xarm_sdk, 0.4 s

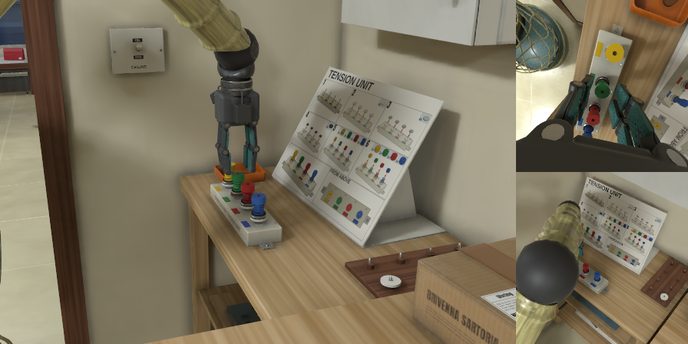R 603 266 70, 0 0 -100, 93 37 0, 39. Camera 700 -866 443, -5 94 -33, 100 5 0
arm.set_servo_cartesian([603.1, 266.5, 70.0, 179.8, 0.2, 111.5])
arm.set_gripper_position(296)

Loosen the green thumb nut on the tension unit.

arm.set_servo_cartesian([604.1, 266.8, 57.5, 179.8, 0.1, 111.4])
